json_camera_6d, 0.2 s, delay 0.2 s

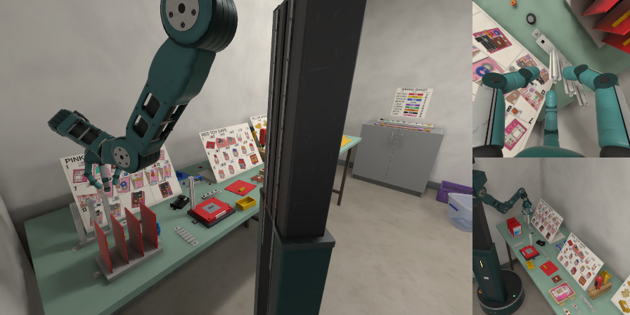R -458 96 760, 0 94 35, -47 31 -83, 38, tips 0 -27 153, 23 13 152, -24 14 153. Base. Camera 559, 1 -94 -35
{"arm": {"position": [-0.458, 0.096, 0.760], "rotation": [0.884, 0.166, -0.436, -0.467, 0.313, -0.827], "gripper": 0.038, "thumb": [0.000, -0.027, 0.153], "index": [0.023, 0.013, 0.152], "middle": [-0.024, 0.014, 0.153]}, "base": [0.000, 0.000, 0.000]}

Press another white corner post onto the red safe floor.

{"arm": {"position": [-0.474, 0.104, 0.753], "rotation": [0.885, 0.171, -0.434, -0.466, 0.308, -0.829], "gripper": 0.038, "thumb": [0.000, -0.027, 0.153], "index": [0.023, 0.013, 0.153], "middle": [-0.024, 0.014, 0.153]}, "base": [0.000, 0.000, 0.000]}
